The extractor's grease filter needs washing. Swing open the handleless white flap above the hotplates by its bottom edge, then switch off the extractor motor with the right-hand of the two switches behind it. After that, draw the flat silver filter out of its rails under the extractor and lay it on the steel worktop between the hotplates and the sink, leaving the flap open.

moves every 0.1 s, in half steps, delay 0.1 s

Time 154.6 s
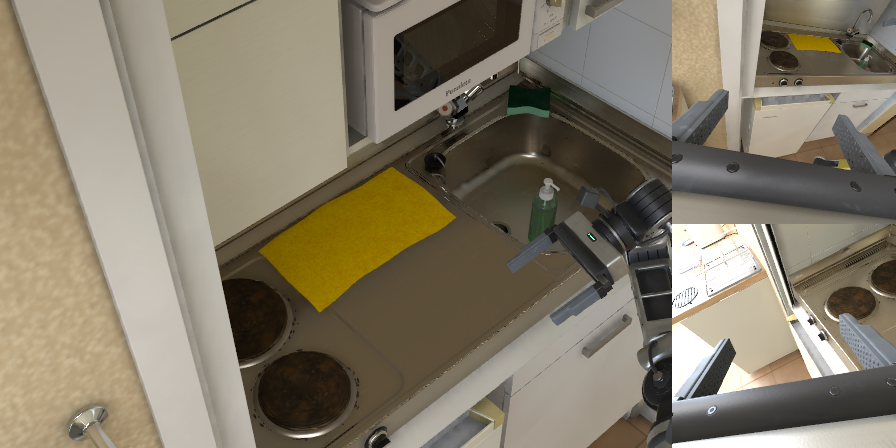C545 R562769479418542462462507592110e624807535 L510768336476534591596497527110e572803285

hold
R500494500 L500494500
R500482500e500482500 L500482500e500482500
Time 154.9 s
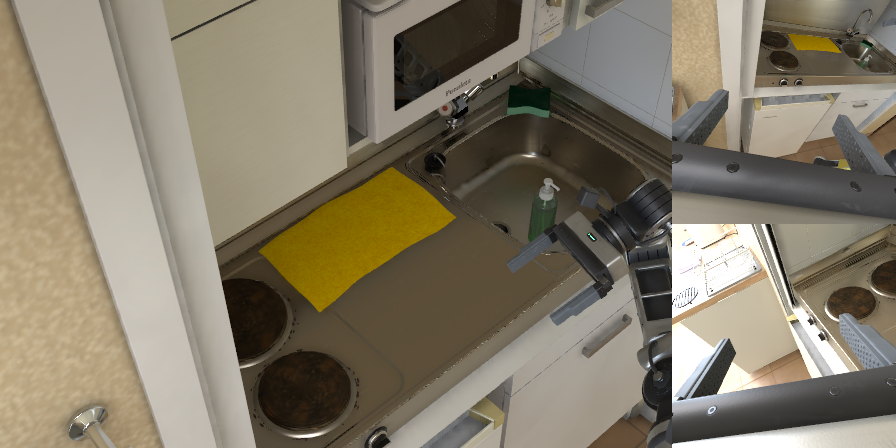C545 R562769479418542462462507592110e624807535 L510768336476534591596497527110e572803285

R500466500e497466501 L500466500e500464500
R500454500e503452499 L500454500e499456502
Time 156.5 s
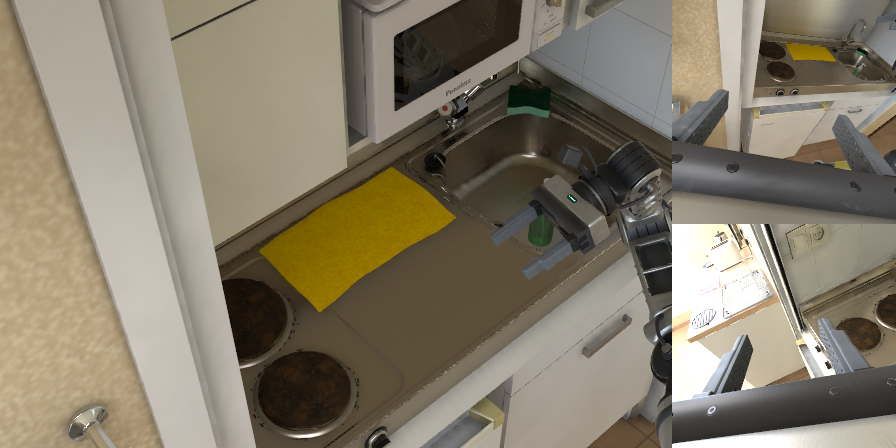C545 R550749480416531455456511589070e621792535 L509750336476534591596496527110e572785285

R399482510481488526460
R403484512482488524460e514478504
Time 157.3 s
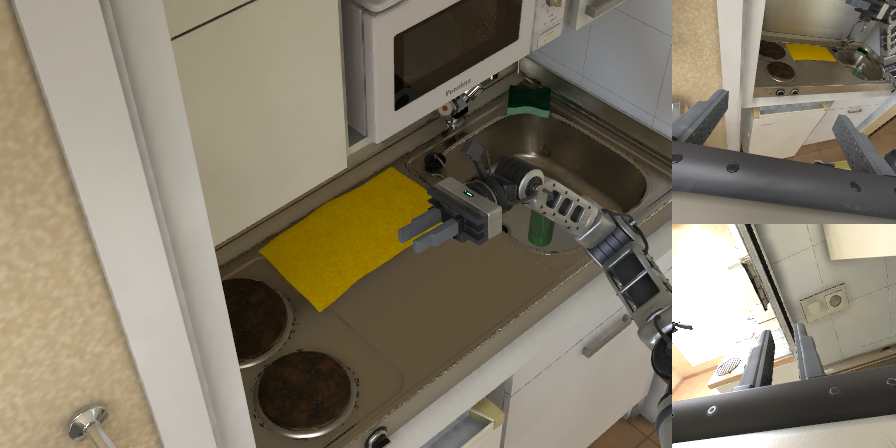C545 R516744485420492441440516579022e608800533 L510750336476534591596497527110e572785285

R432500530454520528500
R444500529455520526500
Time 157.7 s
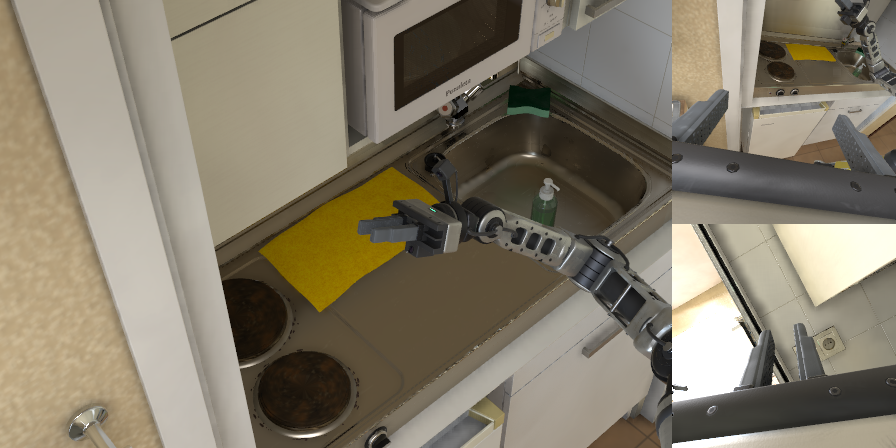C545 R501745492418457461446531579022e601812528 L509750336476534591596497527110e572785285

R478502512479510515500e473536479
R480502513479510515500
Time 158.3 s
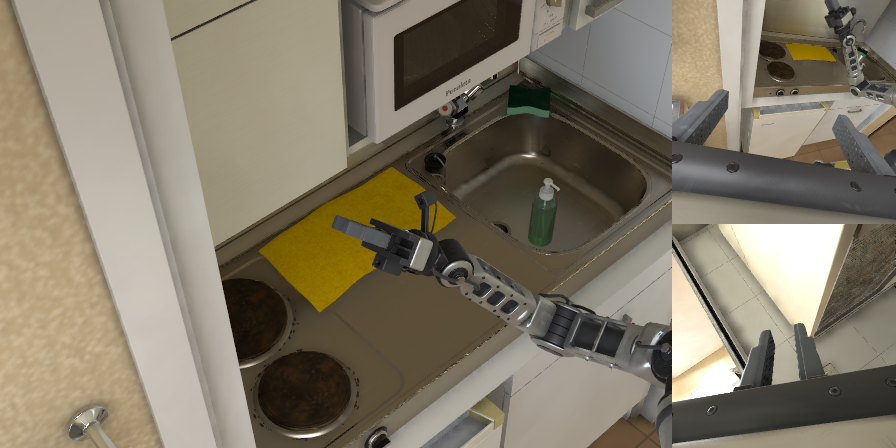C545 R492746497424436487450544574022e586832511 L510750336476534591596497527110e572785285

R456516536454522528500
R453518537451524529500
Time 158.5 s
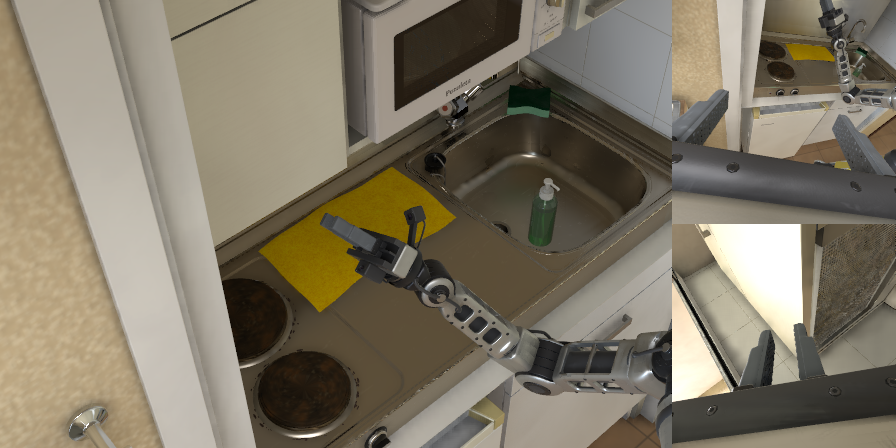C545 R488748501431428504450551570022e577839496 L510750336476534591596497527110e572785285

R457520535453522527500
R474512519471514517500
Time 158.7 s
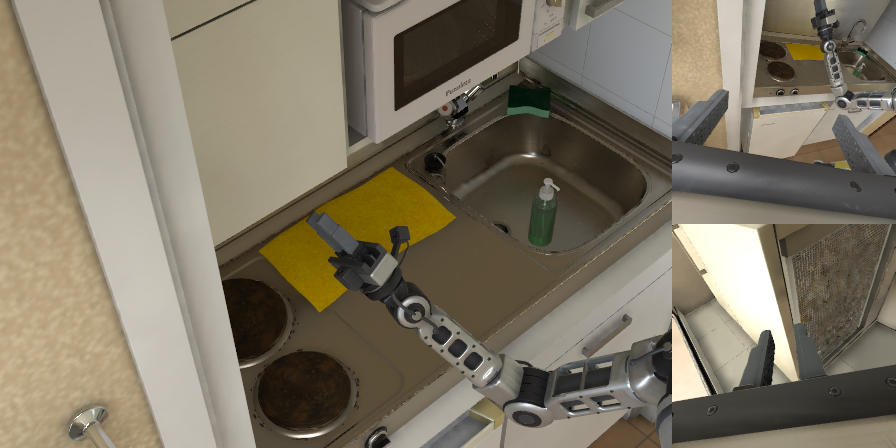C545 R483750505440424523450558564022e570840482 L509750336476534591596497527110e572785285

R491504506
hold
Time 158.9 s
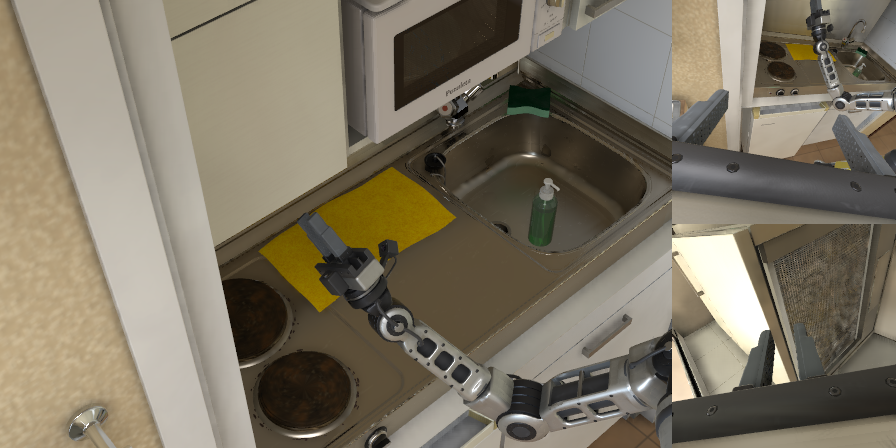C545 R480751507444423532450561561022e566838474 L509750336476534591596497527110e572785285

hold
R487490518500502504500
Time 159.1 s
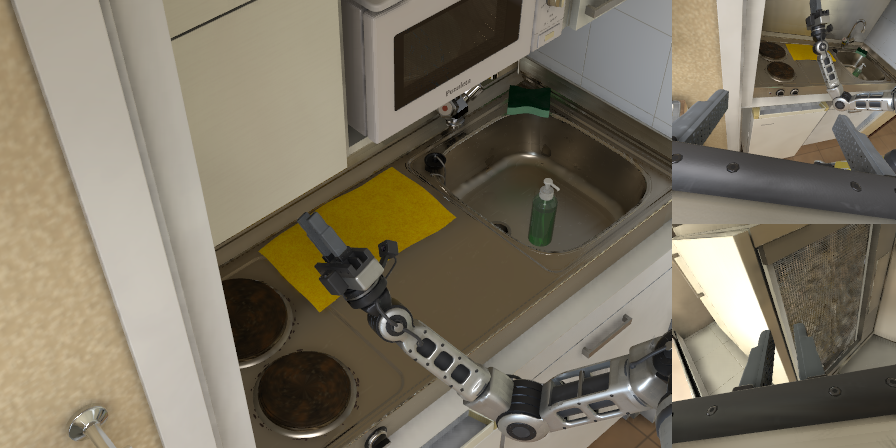C545 R480751507444423532450561561022e566838474 L510750336476534591596497527110e572785285

R474482538500504507500
R469478546502504508500e479454548
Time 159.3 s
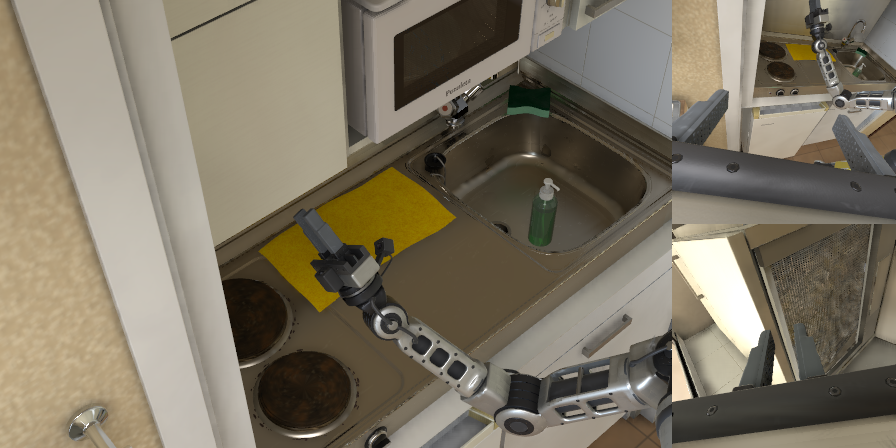C545 R478749511447422533449560562022e564834479 L510750336476534591596497527110e572785285

R472480541502502508500
R482488524500502504500
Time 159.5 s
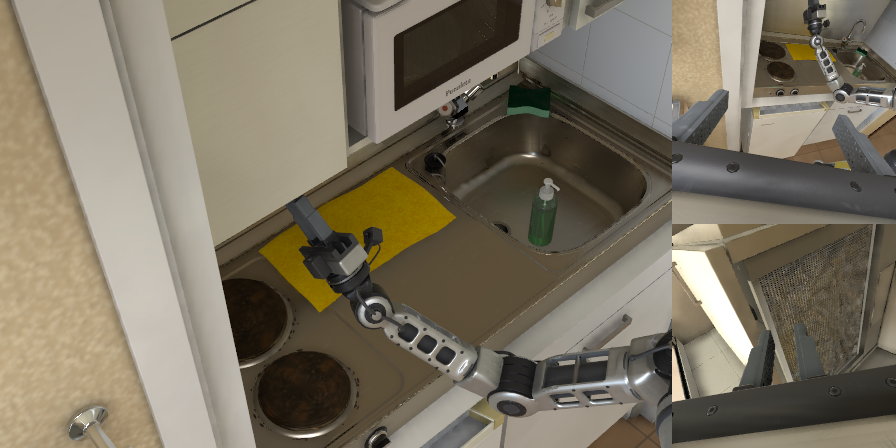C545 R475748514450420533448558563022e563832482 L510750336476534591596497527110e572785285

hold
R500500500
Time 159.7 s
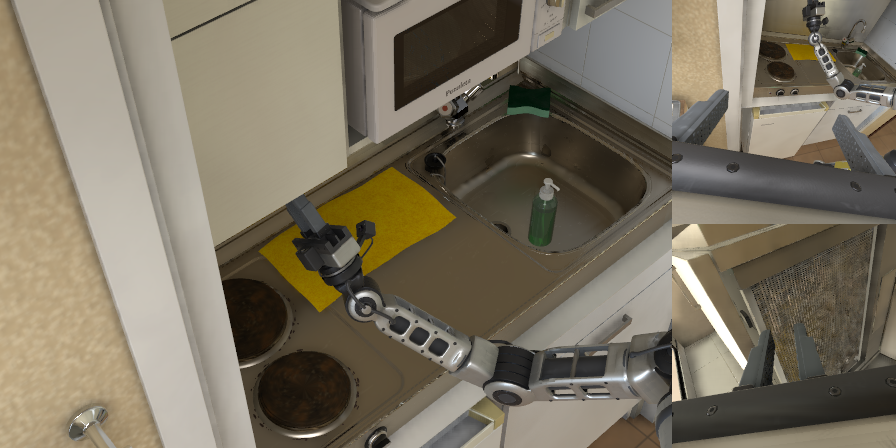C545 R474747517451419533448558563022e561828484 L510750336476534591596497527110e572785285

hold
hold
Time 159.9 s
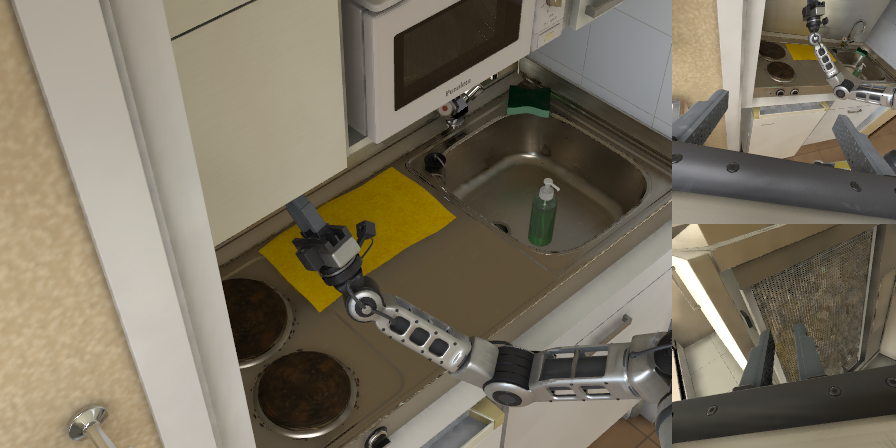C545 R474746517451420533448558563022e561828484 L509750336476534591596497527110e572785285

Re506496518
R500500500e512492533
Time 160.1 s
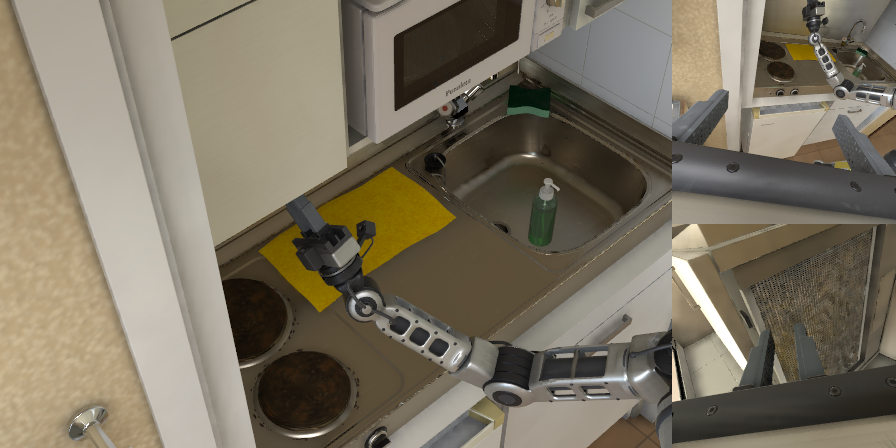C545 R474746516451420533448558563022e561828486 L509750336476534591596497527110e572785285

Re512490538
Re512488538
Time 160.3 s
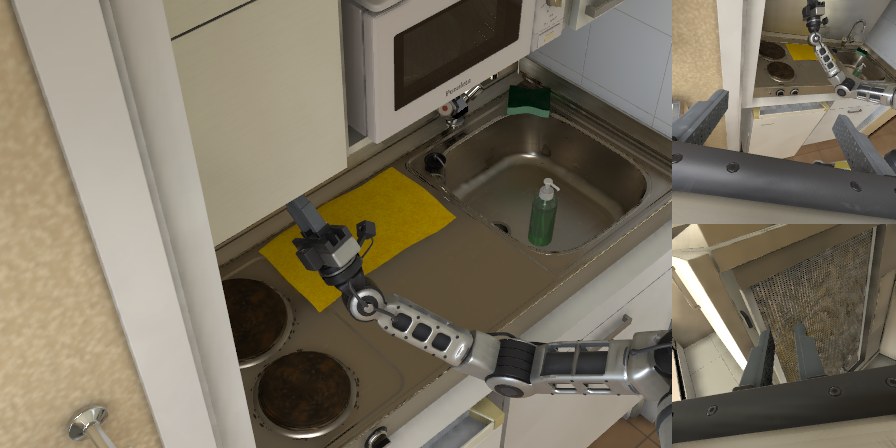C545 R474747517451420533448558563022e563827490 L510750336476534591596497527110e572785285

Re512484541
Re512480541
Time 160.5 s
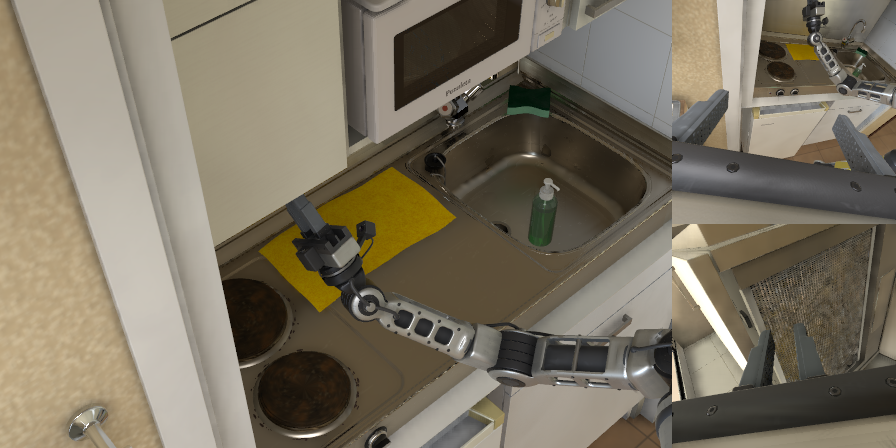C545 R474747516451420533448558563022e564825494 L509750336476534591596497527110e572785285

Re512476541
Re512472541
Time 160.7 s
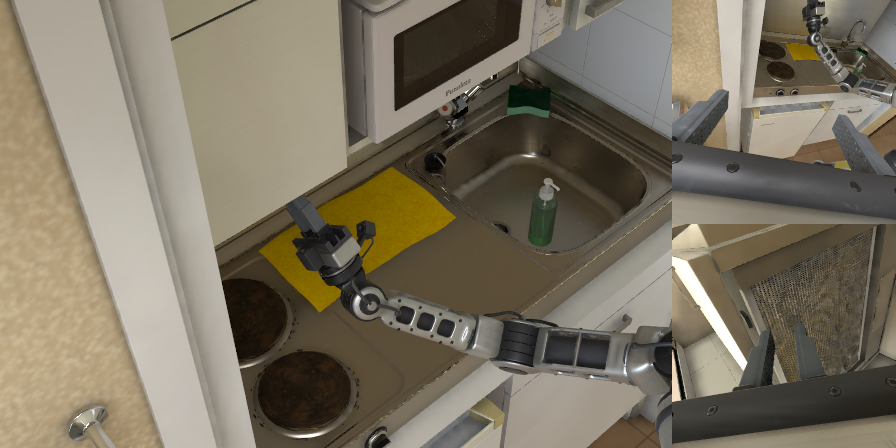C545 R474747517451420533448558563022e565824496 L510750336476534591596497527110e572785285

Re513470539
Re513466536
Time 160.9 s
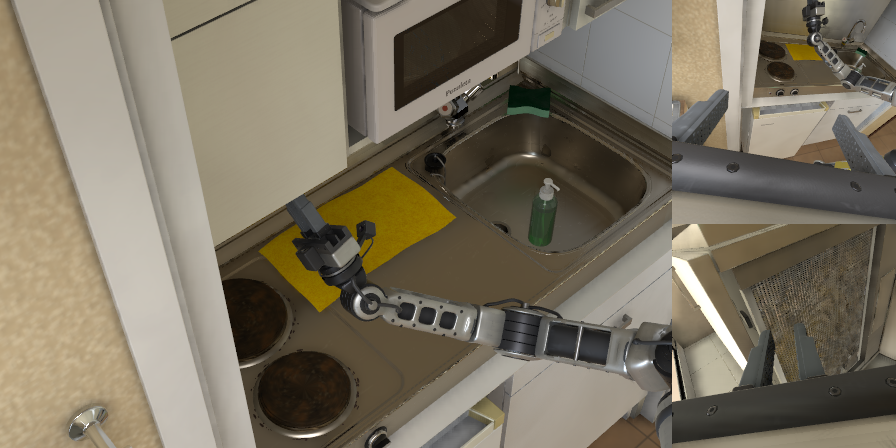C545 R474747517451420533448558563022e567819503 L510750336476534591596497527110e572785285

Re511462535
Re509460531
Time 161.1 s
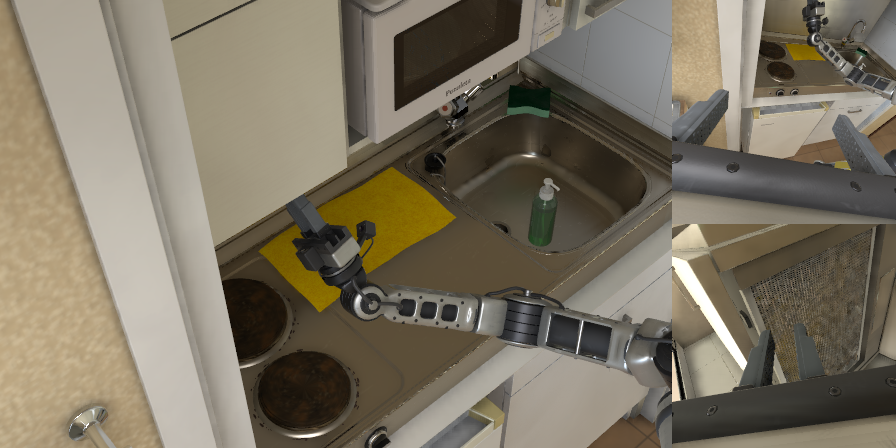C545 R474747517451420533448558563022e568815507 L510750336476534591596497527110e572785285

Re509466524
hold
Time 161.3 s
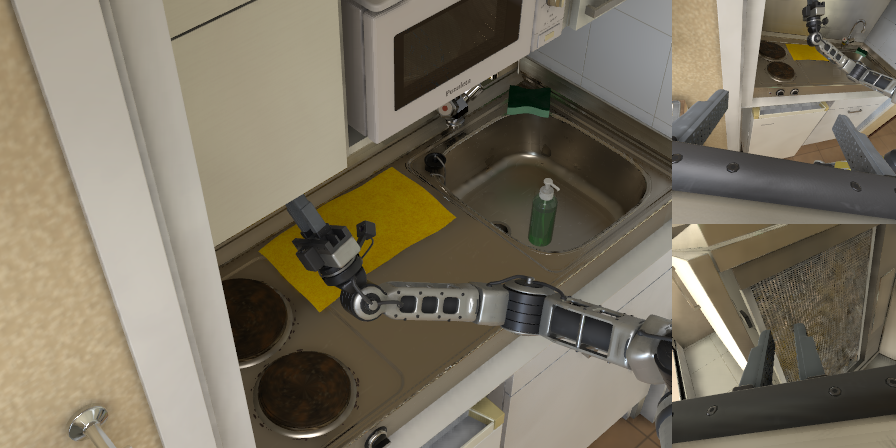C545 R474747517451420533448558563022e569811510 L510750336476534591596497527110e572785285

hold
hold
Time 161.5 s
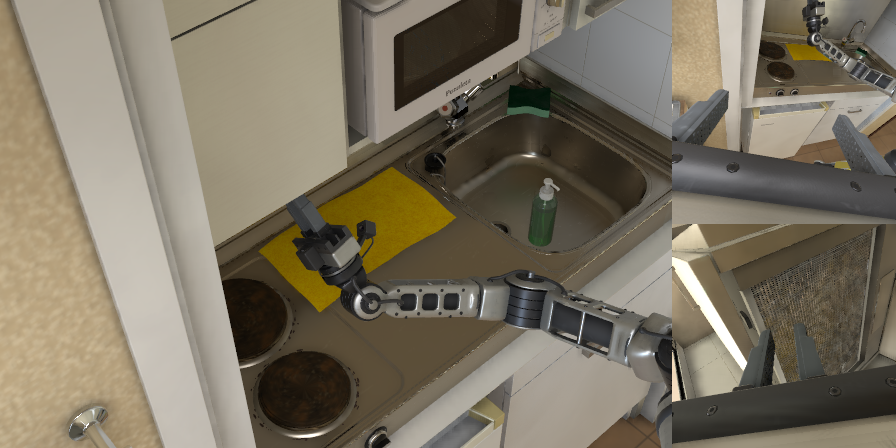C545 R474747517451420533448558563022e569811510 L510750336476534591596497527110e572785285

R496478502502500501500
R494458501
